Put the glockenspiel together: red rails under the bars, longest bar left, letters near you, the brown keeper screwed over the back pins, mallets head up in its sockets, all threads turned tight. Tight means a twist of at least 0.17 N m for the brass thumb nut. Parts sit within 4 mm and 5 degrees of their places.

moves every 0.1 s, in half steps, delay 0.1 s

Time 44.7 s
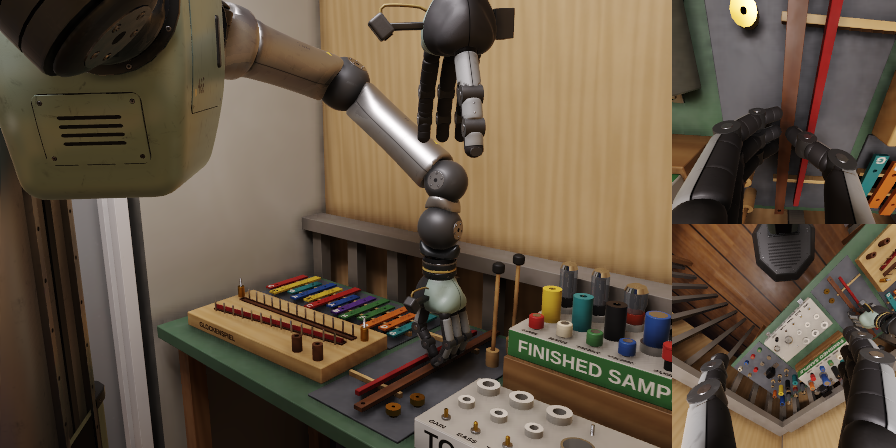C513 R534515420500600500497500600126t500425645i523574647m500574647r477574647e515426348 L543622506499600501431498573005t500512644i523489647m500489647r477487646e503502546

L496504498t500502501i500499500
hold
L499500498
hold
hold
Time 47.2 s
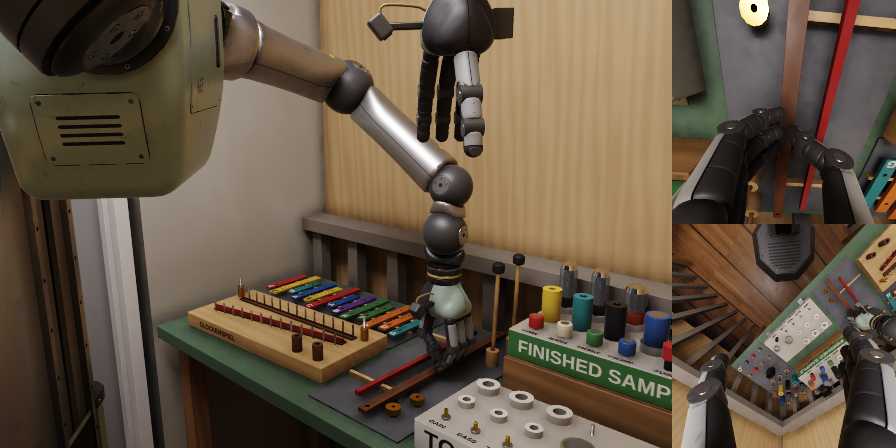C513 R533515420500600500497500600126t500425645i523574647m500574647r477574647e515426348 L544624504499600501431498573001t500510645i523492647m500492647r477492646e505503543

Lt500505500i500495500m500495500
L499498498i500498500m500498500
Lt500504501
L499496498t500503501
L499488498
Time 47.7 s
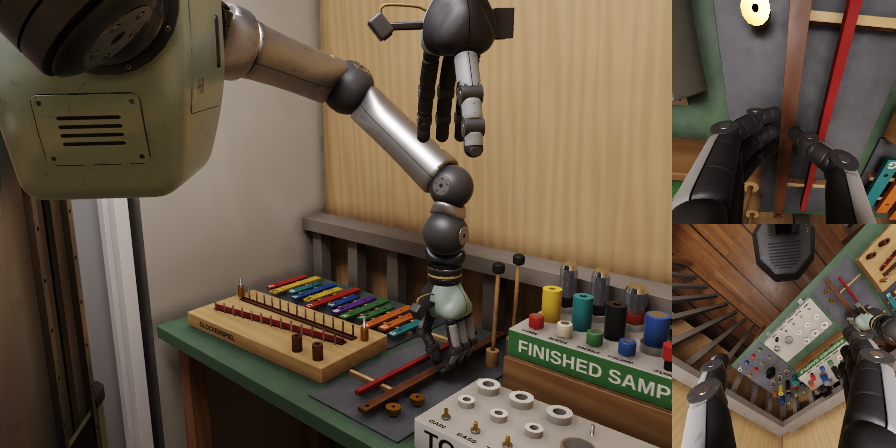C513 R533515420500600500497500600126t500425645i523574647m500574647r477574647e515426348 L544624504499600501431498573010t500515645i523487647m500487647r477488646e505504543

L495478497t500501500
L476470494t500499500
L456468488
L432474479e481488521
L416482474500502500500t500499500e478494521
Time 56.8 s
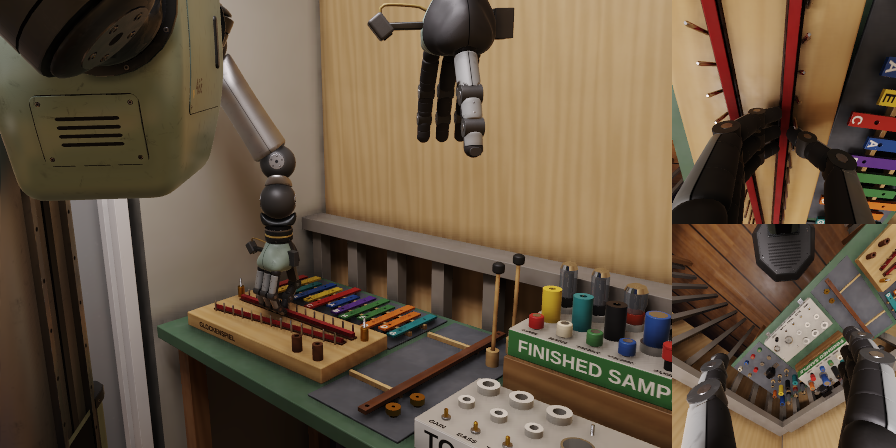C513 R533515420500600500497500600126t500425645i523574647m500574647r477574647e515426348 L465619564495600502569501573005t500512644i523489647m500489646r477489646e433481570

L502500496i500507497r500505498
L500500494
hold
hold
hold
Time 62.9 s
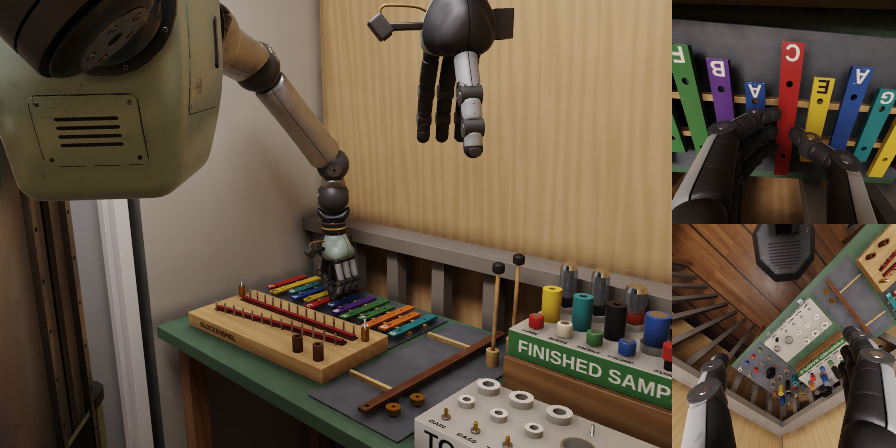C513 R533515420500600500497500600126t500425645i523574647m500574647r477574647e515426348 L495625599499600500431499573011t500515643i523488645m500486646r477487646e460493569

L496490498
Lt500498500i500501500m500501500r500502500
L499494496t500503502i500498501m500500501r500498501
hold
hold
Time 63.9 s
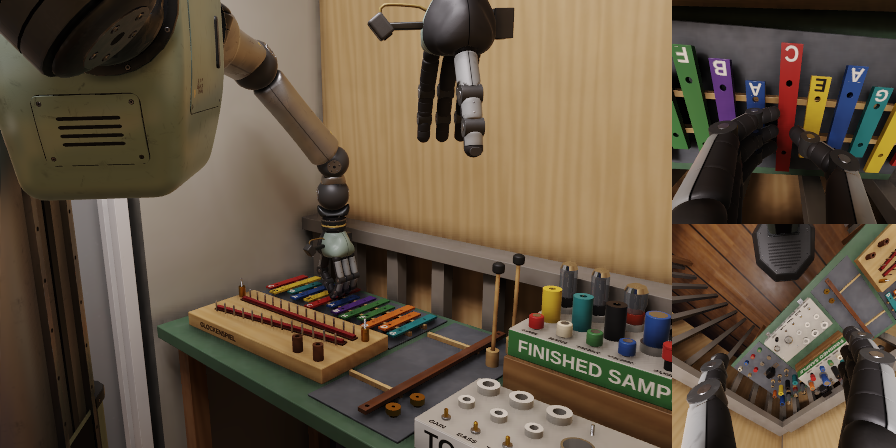C513 R533515420500600500497500600126t500425645i523574647m500574647r477574647e515426348 L495623599499600501431499573012t500515645i523486646m500486647r477486647e458491570

L497480497
L499486498
L499492498
hold
hold
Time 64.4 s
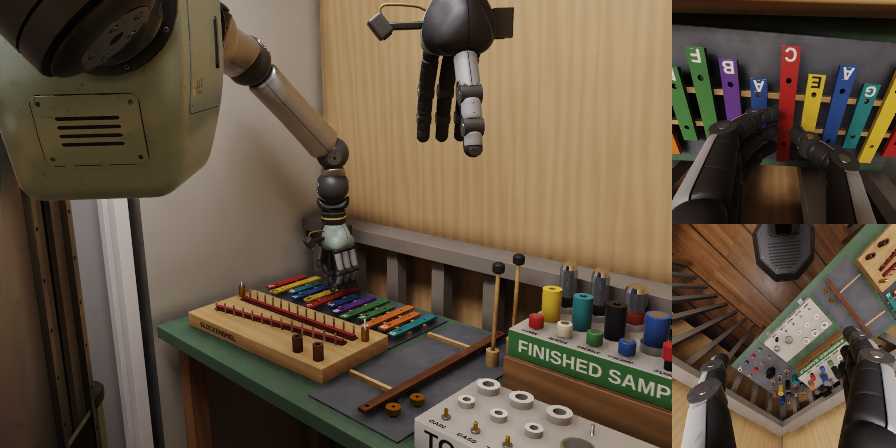C513 R533515420500600500497500600126t500425645i523574647m500574647r477574647e515426348 L495619599499600501431499573012t500515645i523486646m500486647r477486647e455489570

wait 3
L499504498
L497514500
L497524500
L497528500
L499522498
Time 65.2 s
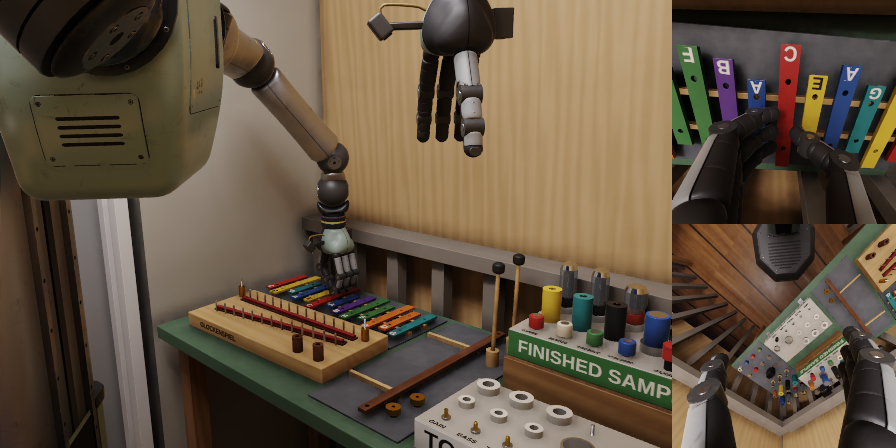C513 R533515420500600500497500600126t500425645i523574647m500574647r477574647e515426348 L495622599499600501431499573012t500515645i523486646m500486647r477486647e457491570

L499514498500498500500
L496508498
hold
L497508500
Lm500500499
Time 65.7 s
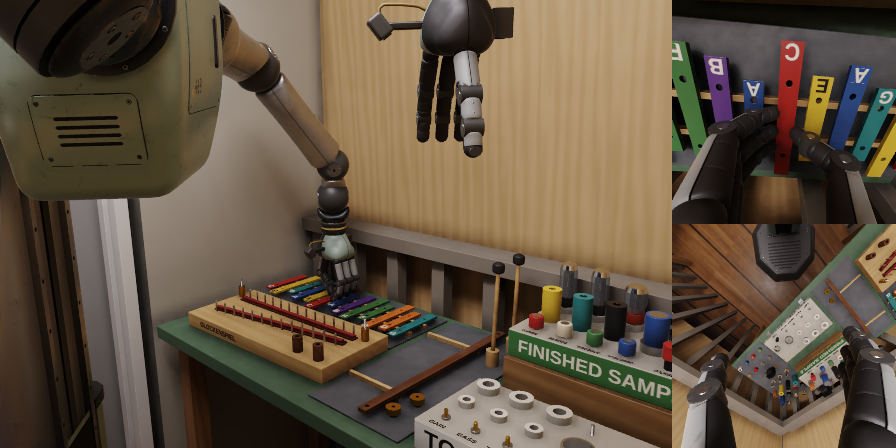C513 R533515419500600500497500600126t500425645i523574647m500574647r477574647e515426348 L495625599499600501431499572012t500516645i523486646m500486647r477486647e460493569

hold
hold
L497502497t500501501
L497496497
L497492500r500501500
L497488500
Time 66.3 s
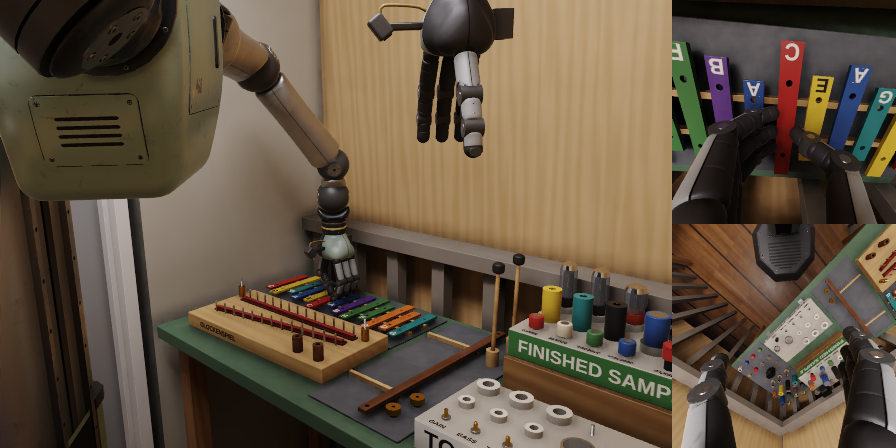C513 R533515420500600500497500600126t500425645i523574647m500574647r477574647e515426348 L495624599499600501431499572013t500516645i523486647m500485646r477485647e459493569

hold
L499492496m500500501
hold
Lt500499499
hold
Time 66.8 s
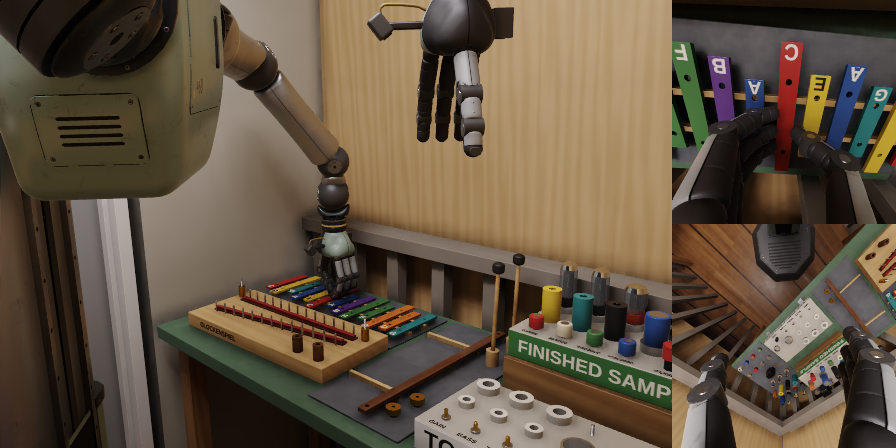C513 R533515420500600500497500600126t500425645i523574647m500574647r477574647e515426348 L495623599498600501431499572014t500517645i523486647m500485647r477486647e458492569

hold
L496488498
L497480497
L499476498
L500480497
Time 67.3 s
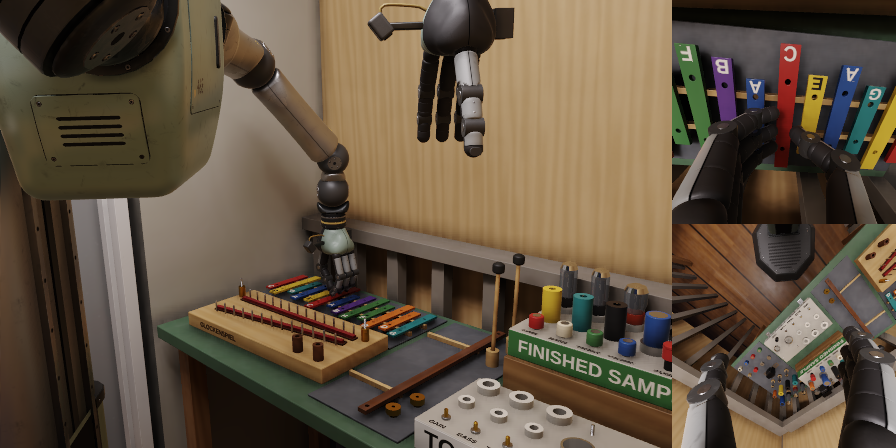C513 R533515420500600500497500600126t500425645i523574647m500574647r477574647e515426348 L495621599499600500431499572012t500516645i523486647m500485647r477486647e457491570

L499486498
L499492498
hold
hold
hold
hold
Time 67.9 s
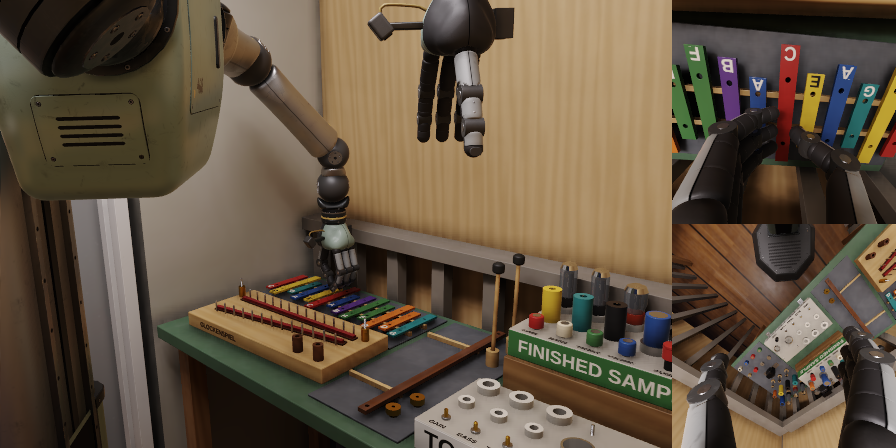C513 R533515420500600500497500600126t500425645i523574647m500574647r477574647e515426348 L495618599498600500431499572012t500516645i523486647m500485647r477486647e455490570

hold
L499506498
L499514498
L497524497
L496528498
L499522498
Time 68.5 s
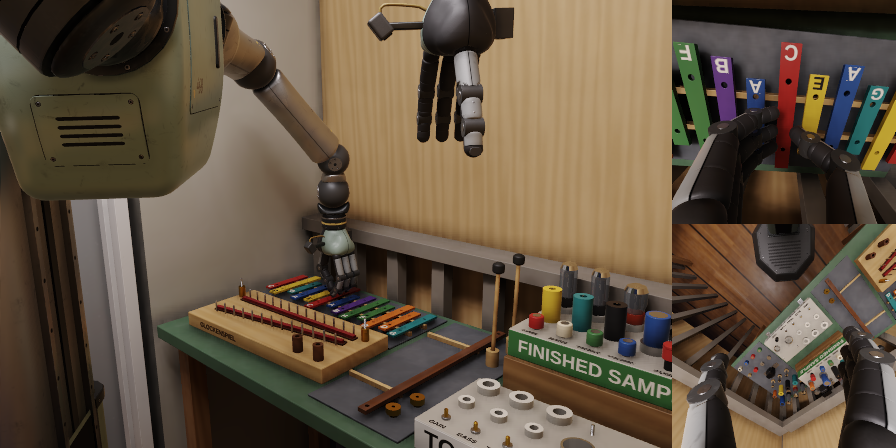C513 R533515420500600500497500600126t500425645i523574647m500574647r477574647e515426348 L495623600498600500431499572012t500516645i523486647m500485647r477486647e457491570

L499512498
L499508498
Lt500500501r500499500
L497508500m500501499
L497508500500502500500t500500501
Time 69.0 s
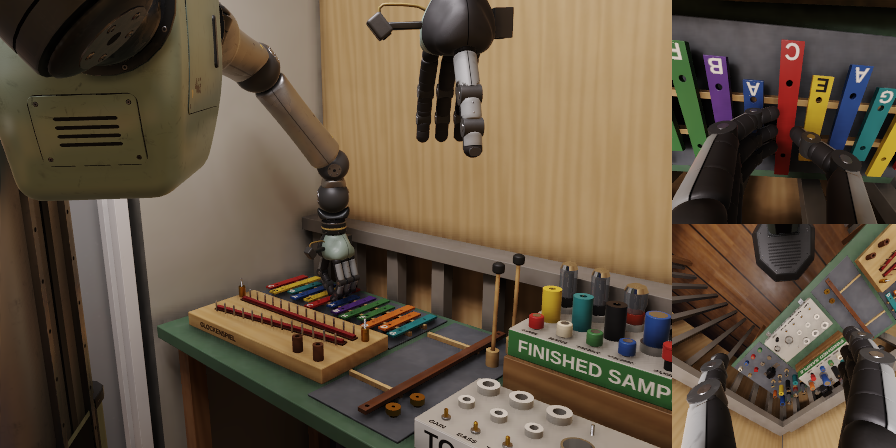C513 R533515419500600500497500600126t500425645i523574647m500574647r477574647e515426348 L495625600499600501431499572013t500516644i523485647m500485647r477486646e460493569

hold
Lr500500501
L497506497
L499502498
L499496498i500502500m500502500
L499492498
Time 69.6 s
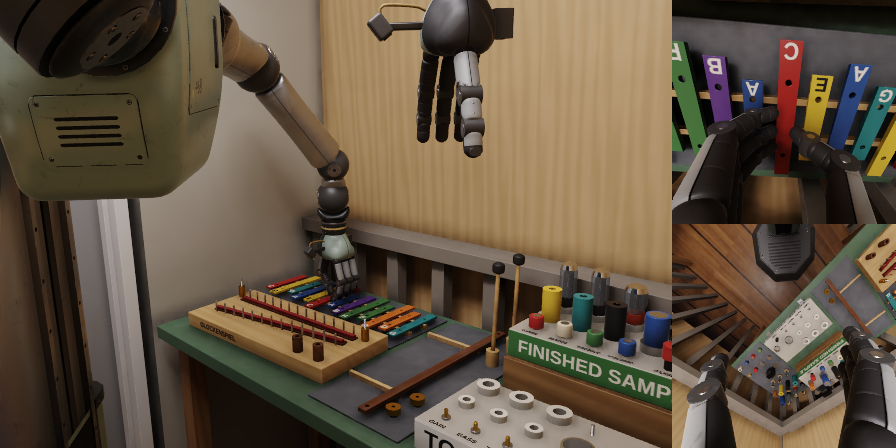C513 R533515420500600500497500600126t500425645i523574647m500574647r477574647e515426348 L495624600499600501431499573013t500516645i523485647m500485646r477486647e460493569

L497490500
L497488497m500500501
Li500499500m500499500
L497494497i500499500
hold
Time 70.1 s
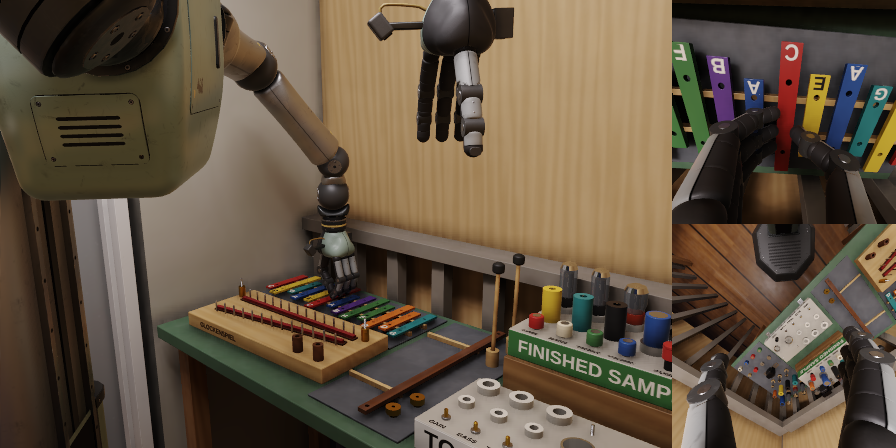C513 R533515420500600500497500600126t500425645i523574647m500574647r477574647e515426348 L495623600499600501431499573012t500516645i523486647m500486647r477486647e458492569

hold
hold
L496500495
L495500494
L493500495
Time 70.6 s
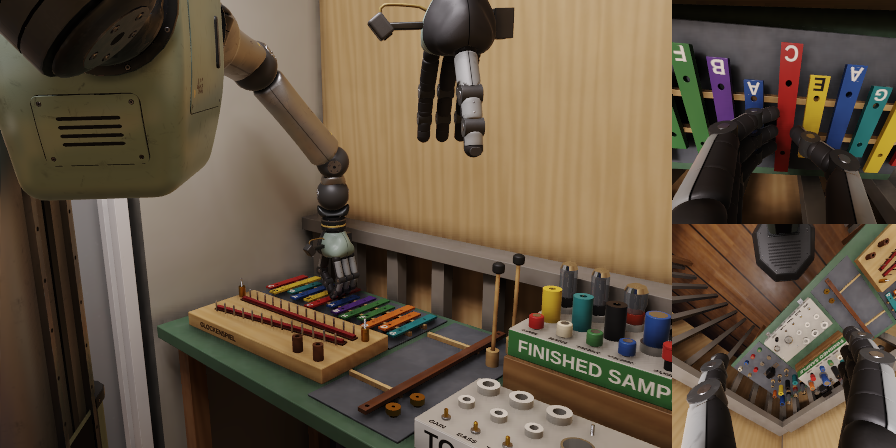C513 R533515420500600500497500600126t500425645i523574647m500574647r477574647e515426348 L495623599499600501431499573013t500516645i523486647m500486646r477486647e458492569

L493500495
hold
L497500497
L497498497
hold
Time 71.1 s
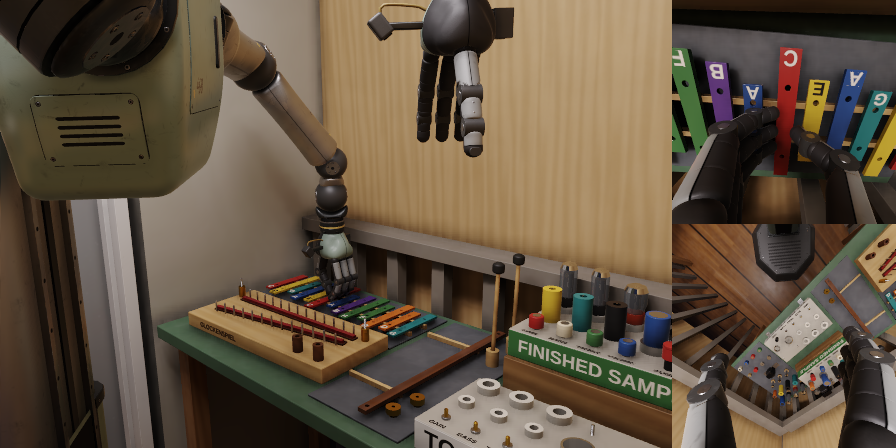C513 R533515420500600500497500600126t500425645i523574647m500574647r477574647e515426348 L494624599499600501431499573013t500516645i523486647m500486646r477486647e458492569

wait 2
Lt500496500i500504500m500503500r500504500
Lt500494500i500505500m500505500r500506500
Li500505500r500506500
Lt500494500i500506500m500505500r500506500
Lt500494499i500506499m500505500r500506499
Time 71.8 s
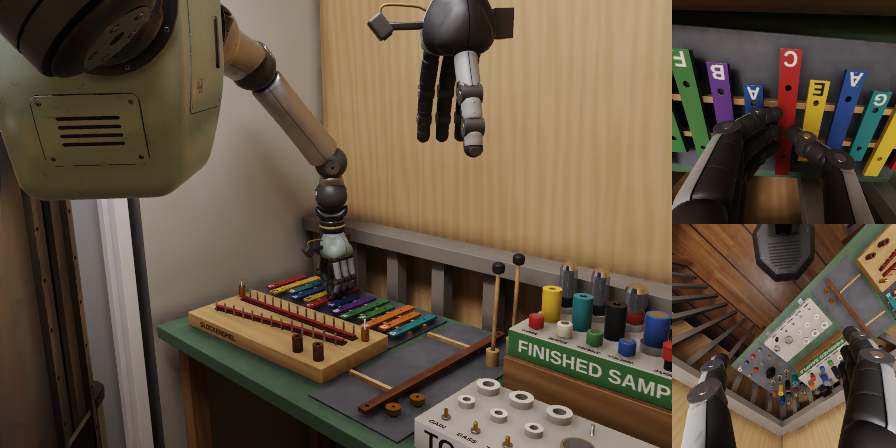C513 R533515420500600500497500600126t500425645i523574647m500574647r477574647e515426348 L494624599499600501431499573003t500511646i523490647m500490647r477491647e457492569

Lt500499499i500501499m500505500r500502499
Lt500495497i500503498m500501499r500503498
Lt500491496i500504498m500503498r500505498
Lt500488495i500506498m500504497r500507497
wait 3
L499488498
L499472498
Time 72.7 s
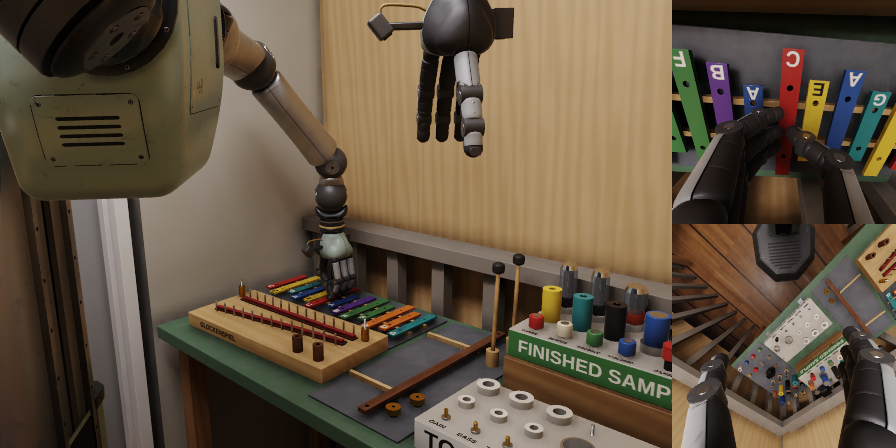C513 R533515420500600500497500600126t500425645i523574647m500574647r477574647e515426348 L494624599499600501431499573003t500512646i523491647m500491646r477491647e457492569

L497446500
L493424498
L473422489
L448434479
L424460472500498500500
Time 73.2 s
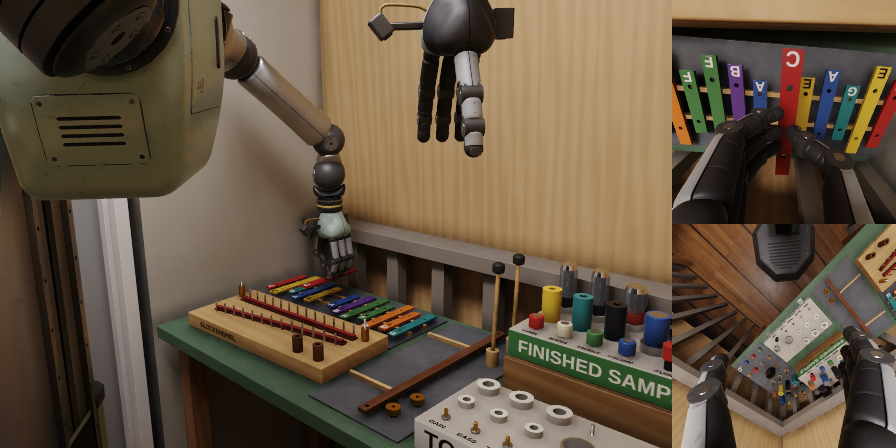C513 R533515420500600500497500600126t500425645i523574647m500574647r477574647e515426348 L492609598499600501431499573003t500512646i523491647m500491646r477491647e446485571

L410484468
L405496465500498500500e422480488
L405498465500498500500
L407498464500498500500
L404498463500496500500
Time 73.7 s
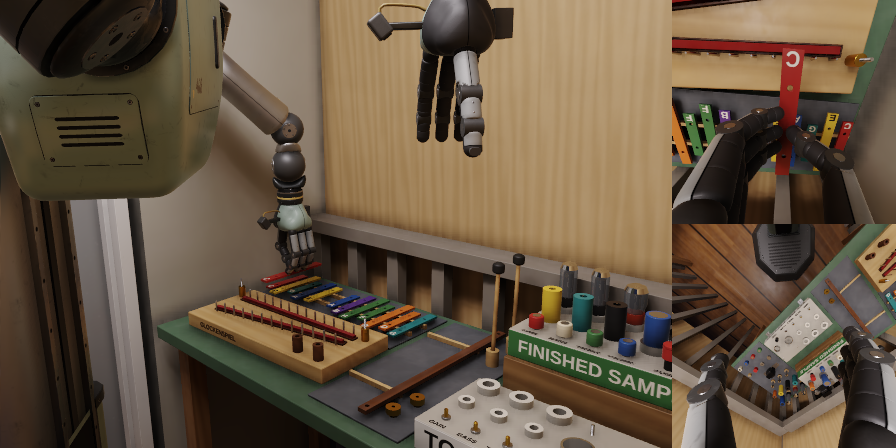C513 R533515420500600500497500600126t500425645i523574647m500574647r477574647e515426348 L469604589499600501430498572003t500511646i523491647m500491646r477491647e423478568

L404496463e436478473
L404498463498498501500e440480472
L415510470e455488478
L434520477500498500500
L461524485
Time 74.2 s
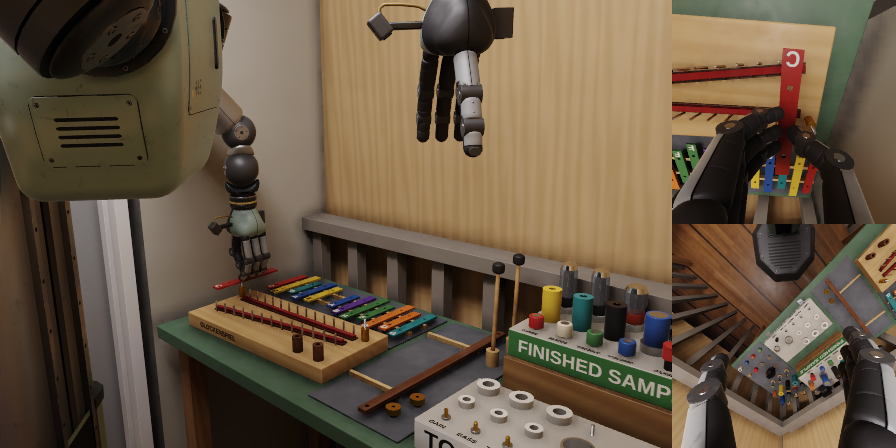C513 R533515420500600500497500600126t500425645i523574647m500574647r477574647e515426348 L444605580498600501429498570003t500511646i523491647m500491646r477491647e406472561

L486520493
L497512497
L497506497
hold
hold
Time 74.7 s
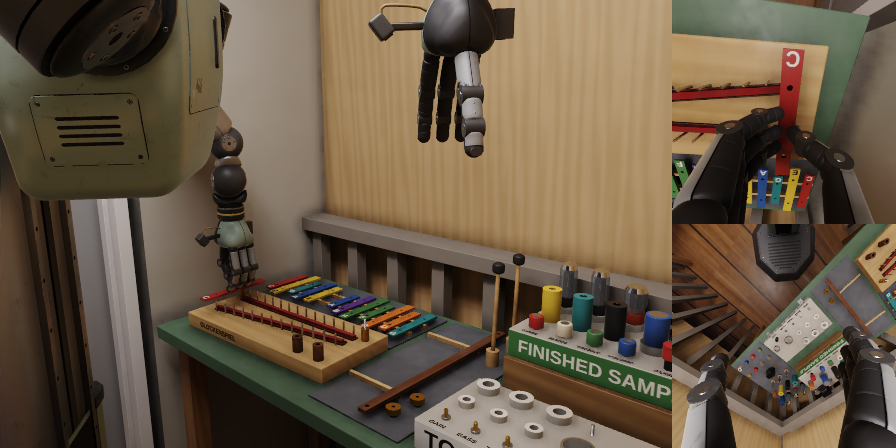C513 R534515420500600500497500600126t500425645i523574647m500574647r477574647e515426348 L439610578498600500428498570003t500511646i523491647m500491646r477491647e406473561

hold
hold
hold
L497506497
L495514494500498500500
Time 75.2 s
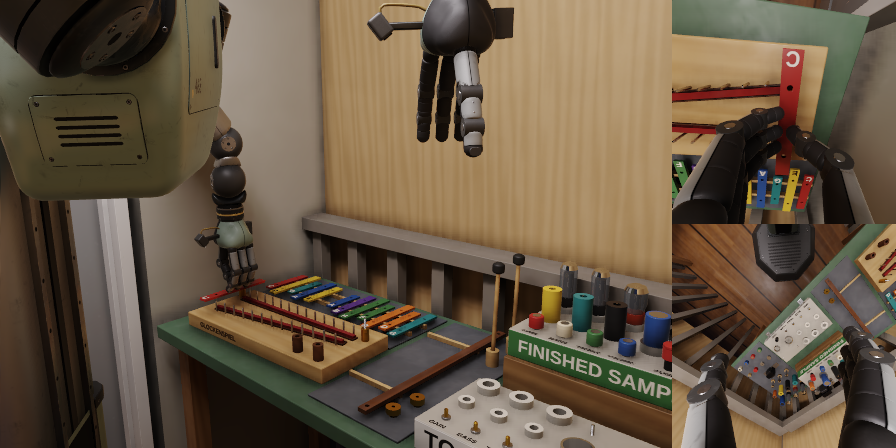C513 R533515420500600500497500600126t500425645i523574647m500574647r477574647e515426348 L438610578498600501428498569003t500511646i523491647m500491646r477491647e406473561

L496518495
L499516498
L499516498
L497514497
L499508498
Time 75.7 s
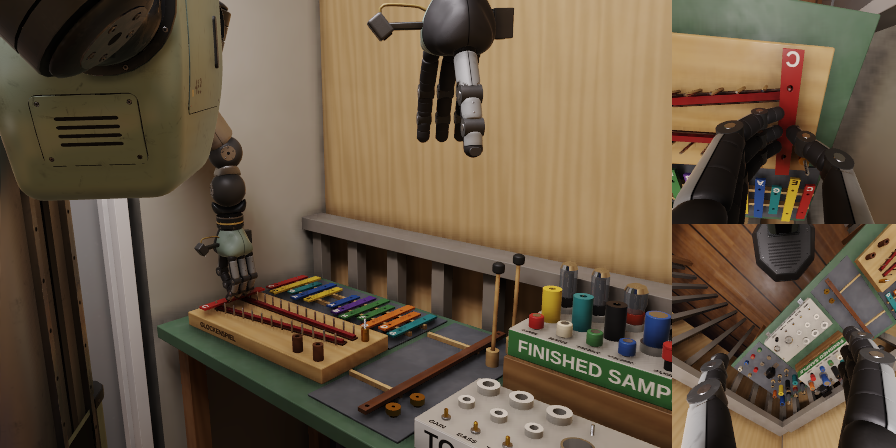C513 R533515420500600500497500600126t500425645i523574647m500574647r477574647e515426348 L438616578498600500428498569003t500511646i523491647m500491646r477491647e409476563

L497502497
hold
hold
L499500498
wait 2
Lt500492496i500503498m500502499r500504498
Lt500499498i500498499m500498500r500499499
Lt500504499i500495499m500495500r500495499
Lt500505500i500495500m500495500r500495500
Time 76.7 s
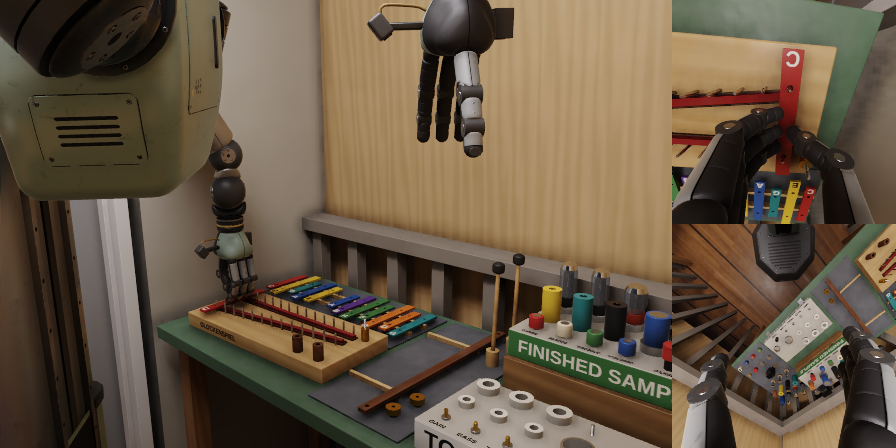C513 R533515420500600500497500600126t500425645i523574647m500574647r477574647e515426348 L438616578498600500428498569003t500511645i523490647m500490646r477491647e409477563

Lr500495500
L499496498
L499484498t500503500r500499500e486496493
R497498497 L503474497t500501500
L528472492
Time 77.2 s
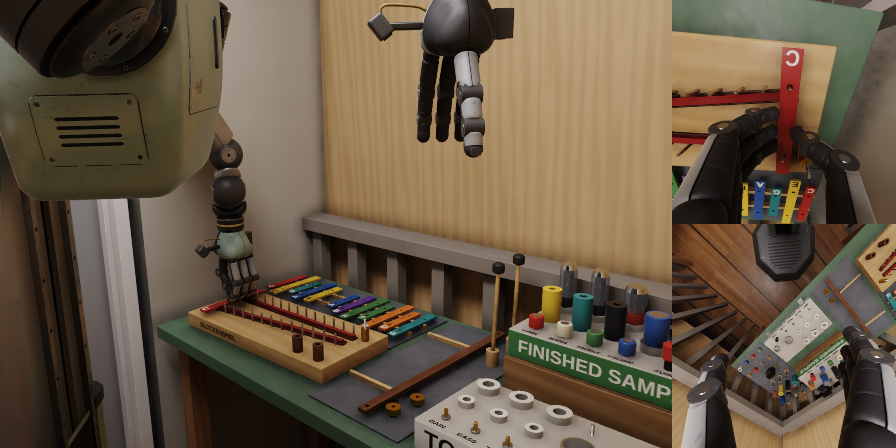C513 R533515420500600500497500600126t500425645i523574647m500574647r477574647e515426348 L438615578498600500428498569013t500516645i523486646m500486646r477485646e408476562

L558476488500502500500
L584486484
L601494483
L606498483500502500500e563528525
L604500483
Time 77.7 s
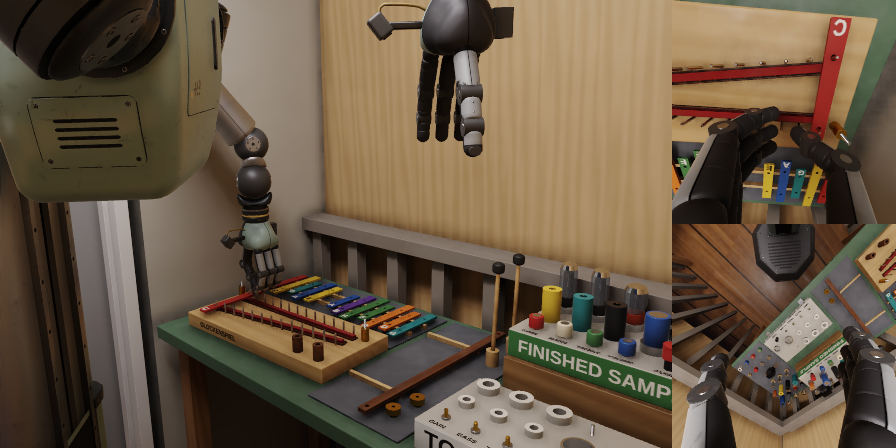C513 R533515420500600500497500600126t500425645i523574647m500574647r477574647e515426348 L456611575498600501428498570013t500517645i523486646m500486646r477485646e415477566

L601498483
L602498482502502499500
L604498483
L605498482500502500500
L602498482500502500500
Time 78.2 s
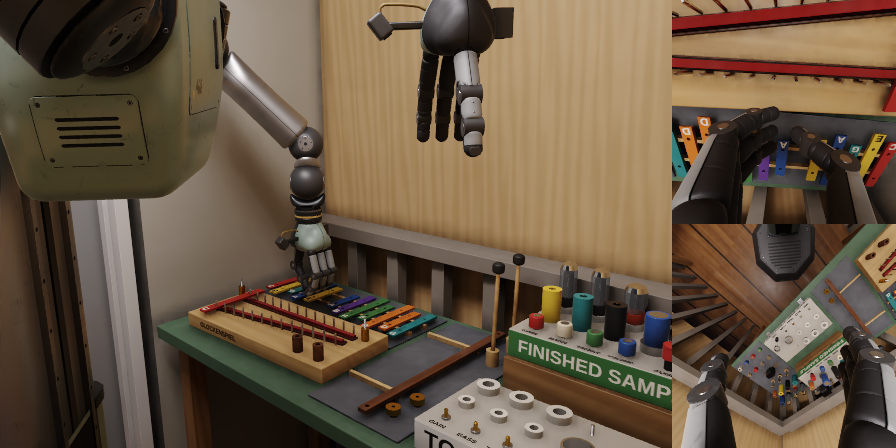C513 R533515420500600500497500600126t500425645i523574647m500574647r477574647e515426348 L485611571499600501429498571013t500517645i523486646m500486646r477485646e436484570

L604498483
L604498483499502498500
L602500482e596514487
L588514483502502499500e597512481
L572526486
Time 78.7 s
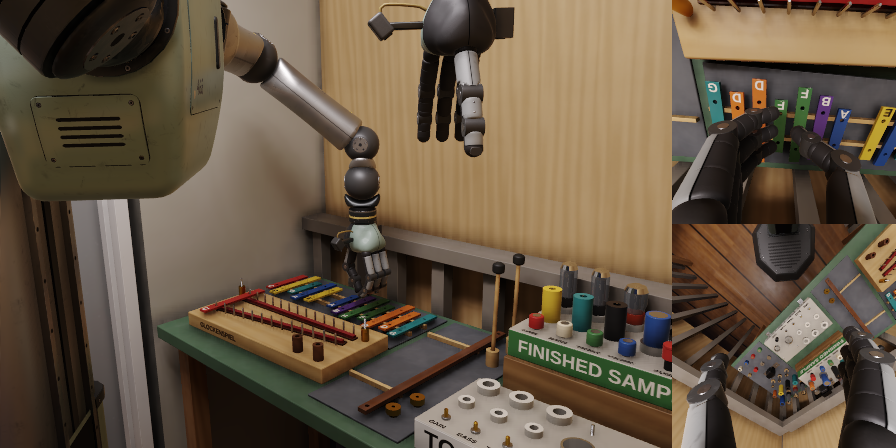C513 R533515420500600500497500600126t500425645i523574647m500574647r477574647e515426348 L514612567499600500430499572013t500517645i523486646m500486646r477485646e461488569

L542528491
L513522497
L499514498
L496506498
hold
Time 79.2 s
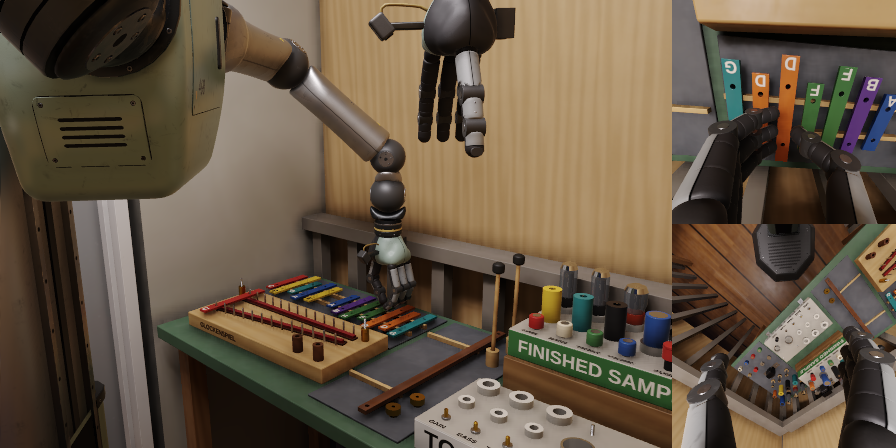C513 R533515420500600500497500600126t500425645i523574647m500574647r477574647e515426348 L525618566499600501431498572013t500517645i523486646m500486646r477485646e474492566

hold
hold
hold
L499498498
hold
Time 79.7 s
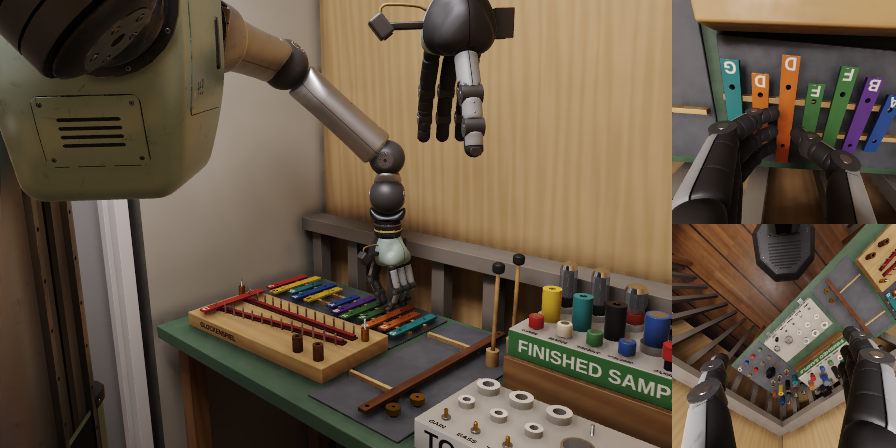C513 R533515420500600500497500600126t500425645i523574647m500574647r477574647e515426348 L525619566499600501431499572013t500517645i523486647m500486646r477485646e474492566

hold
hold
L499510498500502500500
L497522500
L497522500
L500516500500500500500
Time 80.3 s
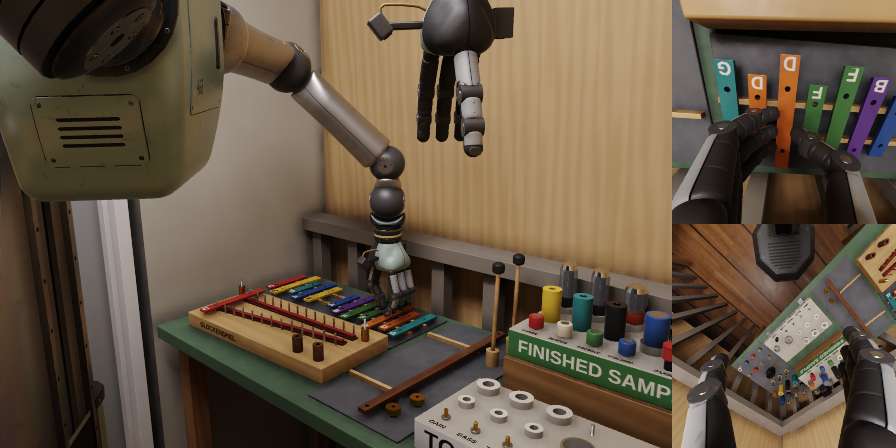C513 R533515420500600500497500600126t500425645i523574647m500574647r477574647e515426348 L525622566499600501432499573013t500517645i523486647m500486646r477485646e475493565

L499510498
hold
hold
L497498497
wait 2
Lt500498500i500502500m500501500r500501500
